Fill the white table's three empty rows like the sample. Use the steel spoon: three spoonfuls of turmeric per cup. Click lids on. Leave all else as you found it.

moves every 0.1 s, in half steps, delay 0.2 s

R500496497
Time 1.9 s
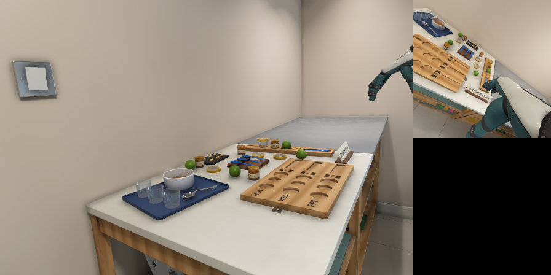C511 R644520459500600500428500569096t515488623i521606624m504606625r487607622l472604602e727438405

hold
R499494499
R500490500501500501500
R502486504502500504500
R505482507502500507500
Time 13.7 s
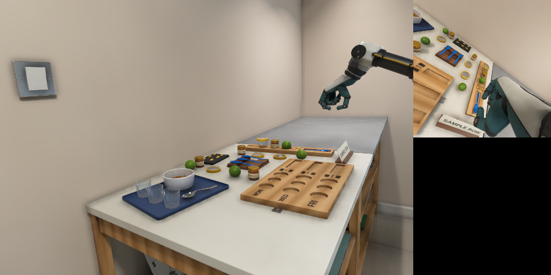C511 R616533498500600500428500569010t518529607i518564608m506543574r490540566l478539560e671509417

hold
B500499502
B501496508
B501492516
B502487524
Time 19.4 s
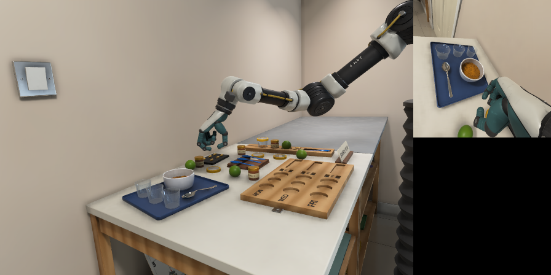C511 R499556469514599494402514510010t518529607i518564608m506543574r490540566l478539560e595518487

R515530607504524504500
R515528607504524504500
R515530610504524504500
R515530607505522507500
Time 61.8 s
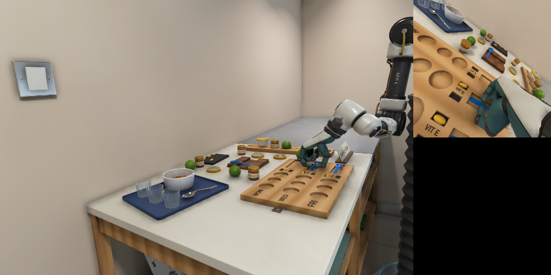C511 R583579468495600493418500558004t518532606i518559607m507544568r490541561l479541555e672548501

R496492502500494500500m500500504r500499503l501499503
R483480506501484501500t500501500i500498500m500500502r500499501l501499501
R468474514501474501500m500500498r500500499l501499499
R458480519501466501500i500497499m500500497r500500497l500500497
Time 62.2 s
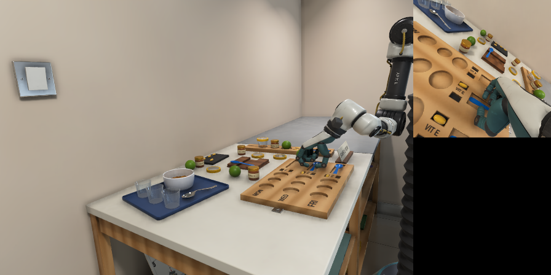C511 R583578468495600493418500557009t518531606i518566607m507544573r490541564l478540558e671548501

R453488522503462500500t500498500i500499500m500500502r500500502l500500501
R453494522503460500500m499500502r500500502
R453496522501460501500r500500502l500500502
R453496522501460501500m500500501r500500501l500500501
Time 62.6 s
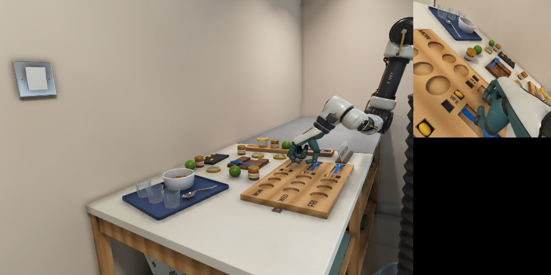C511 R575575472496600493407499537006t518532606i518563607m507544571r490540563l479539557e664545511

R450496522501460501500
R450496522501458501500m500500501
R451496523501458501500
R451496523504460501500
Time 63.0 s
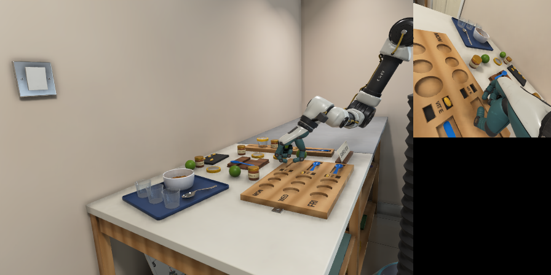C511 R565575476498600494400499509008t518530606i518563607m506543574r490540566l479539559e655539525

R451496520504460501500
R451496520501460501500
R450496522501460501500
R450496522501460501500
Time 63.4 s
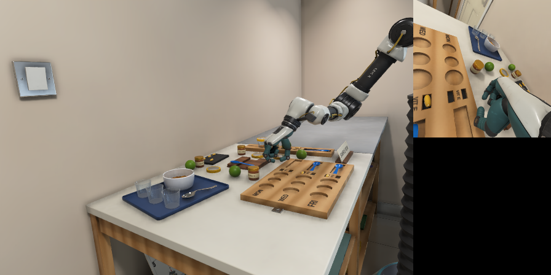C511 R555575481499600496402499480008t518530606i518563607m506543574r490540566l479539560e646531534

R451496520501458501500
R453496522501458501500
R453496522504460501500
R451496523504460501500
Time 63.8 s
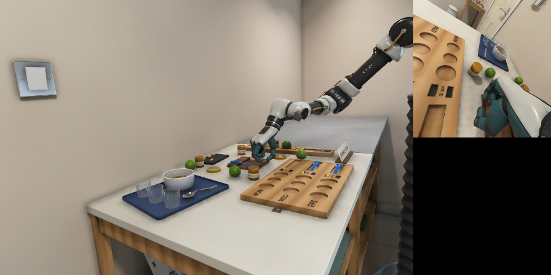C511 R544575486500600497412499453008t518530606i518563607m506543574r490540566l479539560e637524536

R453500522503460500500
R453502522501460501500
R467502513501468501500
hold
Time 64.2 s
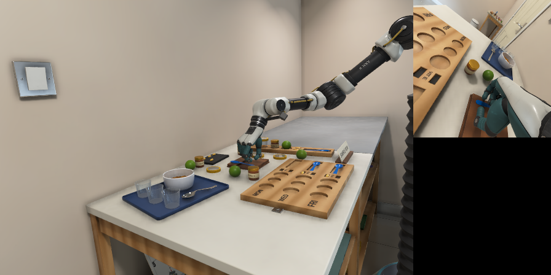C511 R534575491501600499428500430008t518530606i518563607m506543574r490540566l479539560e627518529

R501498501501494501500
hold
hold
hold
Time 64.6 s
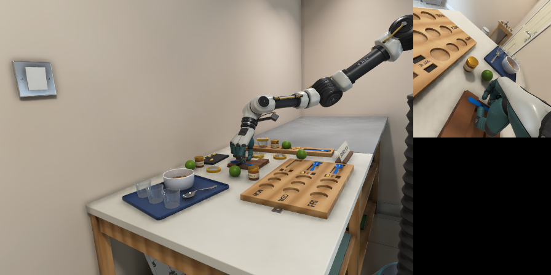C511 R529576493500600500439500421008t518530606i518563607m506543574r490540566l479539560e621514522

hold
hold
R506494500
hold
hold
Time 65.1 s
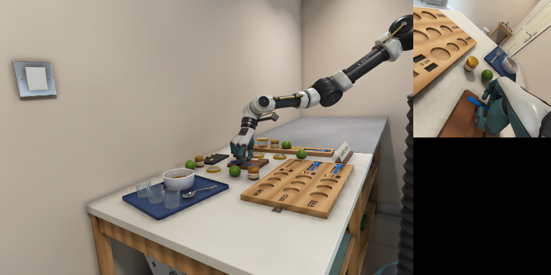C511 R529576493500600500439500420008t518530606i518563607m506543574r490540566l479539560e621514522

hold
R503508497500502500500
R504520496t500505500i501496500
R505518494500502500500
Ri500495500
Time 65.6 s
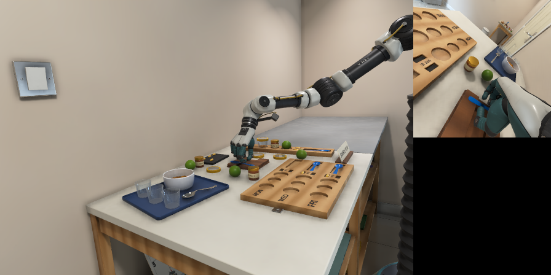C511 R529577493500600500439500421008t518530606i518563607m506543574r490540566l479539560e621515522

Ri500496500
Rt500501500i500496500
Rt500501500i501496500
Rt500502500i501496500
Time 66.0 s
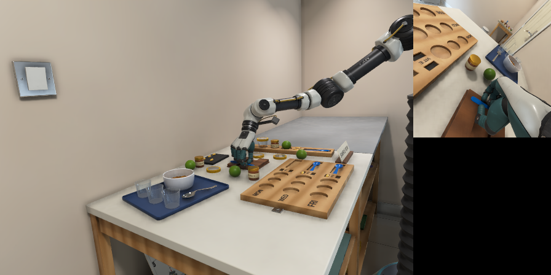C511 R529579492500600500438500421001t518535606i518559607m506543574r490540566l479539560e621515520

Rt500499500i500499500
Rt500501499i500499499m500500498r500500499l500500499
Rm500500497r500500497l500500497
Rt500502499i500498499m500500497
R503486500m500500497r500500497
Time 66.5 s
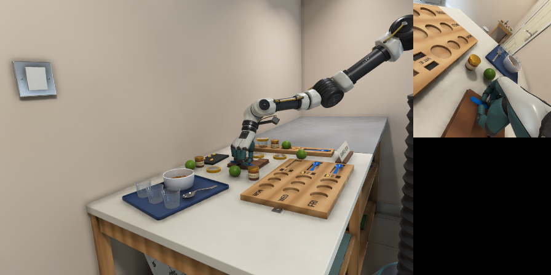C511 R529579492500600500438500421000t518535606i519556607m506544573r490540565l478539559e621515520

R506476500500504500500m500500497r500501498l501501498
R517470497500516500500
R529470492500530500500r500501499
R538476489497538500500
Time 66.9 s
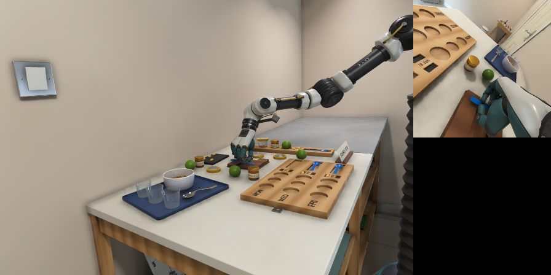C511 R530576492500600500435500424000t518536606i519555607m506544569r490541562l479540556e623516524

R539484487497540500500
R541492486496540499500
R538494486496542499500
R538496486497542500500
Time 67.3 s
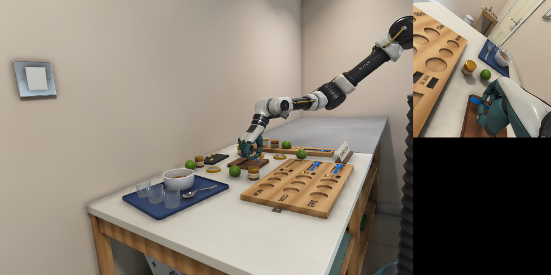C511 R536573490500600499419499441000t518536606i519555607m506544569r490541561l479540555e630519533

R538498486497542500500
R539498487497542500500
R538498489497540500500
R538498486497540500500
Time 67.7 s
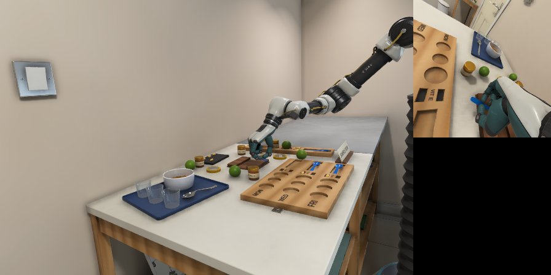C511 R544573488499600497406498467000t518536606i519555607m506544569r490541561l479540555e637524536

R538498486496540499500
R536498487499542499500
R538498489499542499500
R538496486497540500500
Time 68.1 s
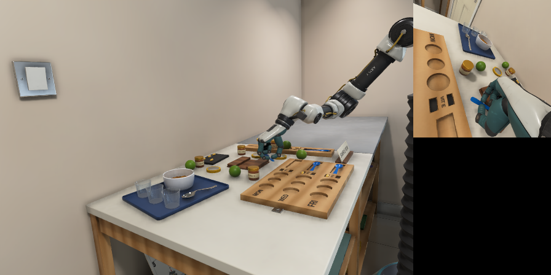C511 R551573485498600495400498495000t518536606i519555607m506544569r490541561l479540555e644529534

R538498486497540500500
R536498487499540499500
R536498487499540499500
R538498486499540499500
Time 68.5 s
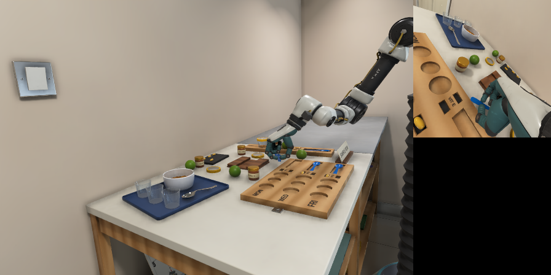C511 R559573483496600493403498525000t518536606i519555607m506544569r490541561l479540555e649536527

R538502486499540499500
R533508487499536499500
R529512489499532499500
R520508494500520500500
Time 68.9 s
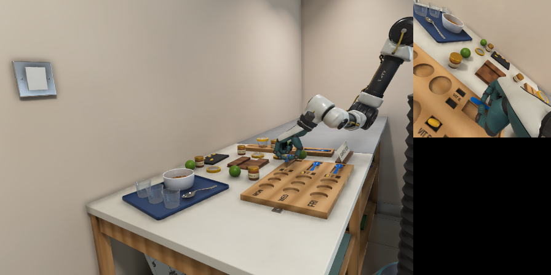C511 R566574480495600493414499551000t518536606i519555607m506544569r490541561l479540555e655541517

R508502497500508500500
hold
hold
hold
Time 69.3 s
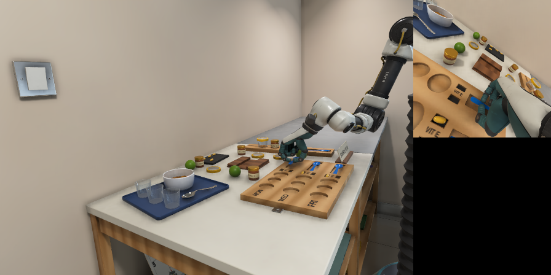C511 R569576479495600493421500561000t518536606i519555607m506544569r490541561l479540555e657543511

hold
hold
R500498500
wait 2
R501496499
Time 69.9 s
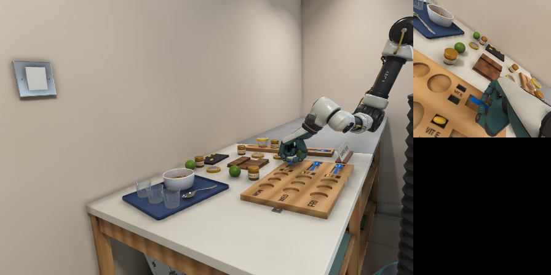C511 R569576479495600493421500561000t518536606i519555607m506544569r490541561l479540555e657543511

hold
hold
R503508497
R504518498
R504514498500502500500
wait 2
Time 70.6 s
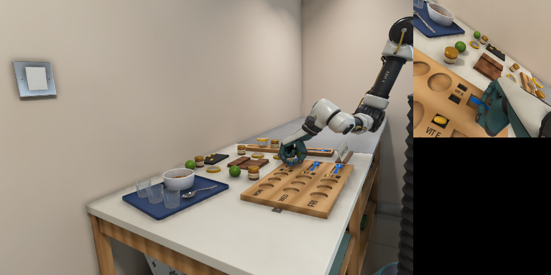C511 R569578479495600493420500561000t518536606i519555607m506544569r490541561l479540555e658544511

hold
Ri500499500
Rt500499500i500499500
Rt500498500i500502500
Rt500495501i499505500
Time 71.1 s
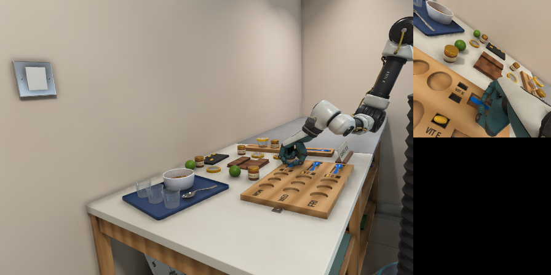C511 R569579479495600493421500561000t518536606i519555607m506544569r490541561l479540555e658544511

Rt500496500i499507500m500500501r500500501
Rm500500502r500500502l500500502
hold
Ri500502500m500500502
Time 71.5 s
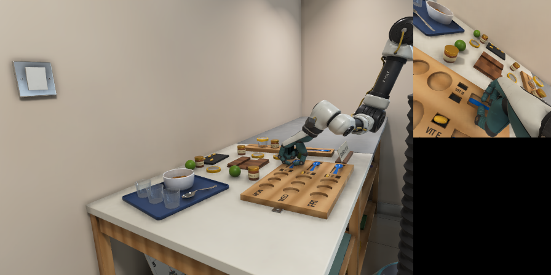C511 R569578479495600493421500561005t517532606i518559607m506544569r490541561l479540555e658544511

R501484501l500499501
R499458504
R488434519500498500500t500499500i499502500m500500502r500499501l500499501
R472422539503494500500r500500502l500500501
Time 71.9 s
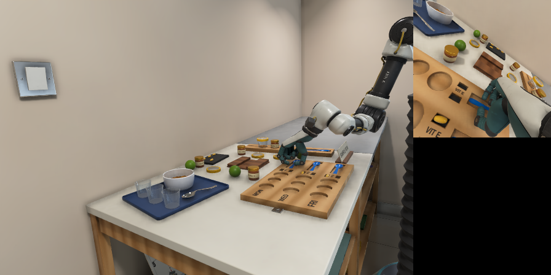C511 R569578479495600493421500561007t517531606i518563607m506544571r490541563l479540557e658544511

R458430562503492500500m500500502l500500501
R448448577503492497500r500500502l500500501
R442466586503492497500m500500501
R440480589504492498500
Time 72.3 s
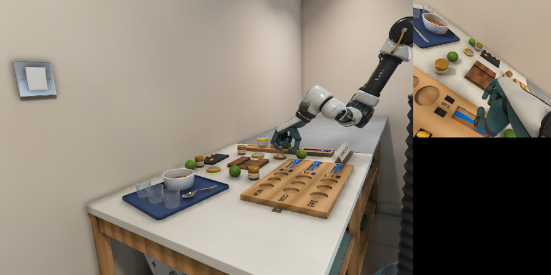C511 R564565486495600494419499559009t517530606i518565607m506543573r491541565l478539559e649538521

R441488590503490500500
R441492590503490500500
R440494591503492500500
R440496589503492500500
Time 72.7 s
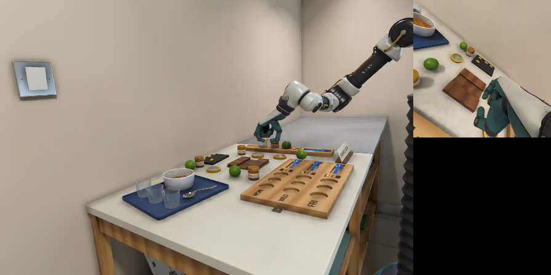C511 R551560505497600496416500553009t517530606i518565607m506543574r491540566l478539559e639521543

R440496589503490500500
R438496590504490498500
R438494593504490498500
R440496589503492500500
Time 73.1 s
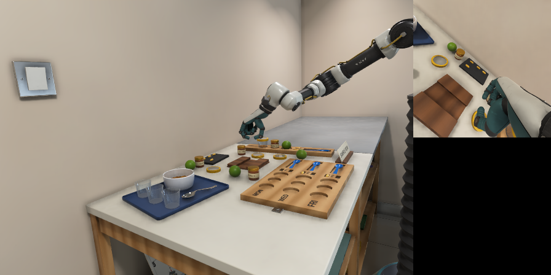C511 R539560523498600497412500548009t517530606i518565607m506543574r491540566l478539559e633505553

R448496580503492500500
R460498561503494500500
R475496539503496500500
R492498514
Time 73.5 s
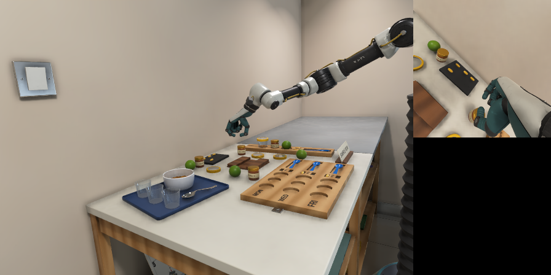C511 R526560542500600499409500542009t517530606i518565607m506543574r491540566l478539559e629503550

hold
hold
hold
hold
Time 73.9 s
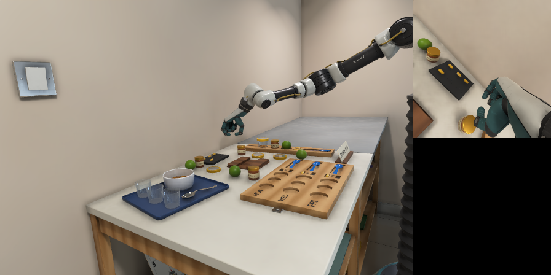C511 R523560547500600500409500540009t517530606i518565607m506543574r491540566l478539559e627504546

hold
hold
R504496498
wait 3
B502500499
B507502498
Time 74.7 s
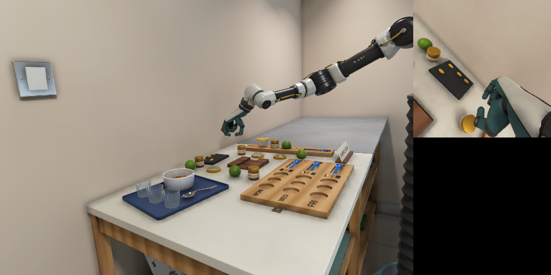C511 R523560547500600500409500541009t517530606i518565607m506543574r491540566l478539559e627504546

R504496498 B514504495
B522506493
B530507490
B536509488
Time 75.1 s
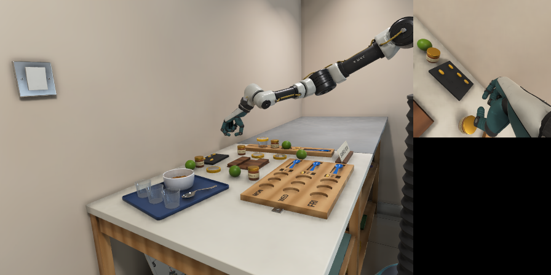C511 R522560547500600500409500542009t517530606i518565607m506543574r491540566l478539559e626504545

B542511485
B546512484
B550512483
B552512482
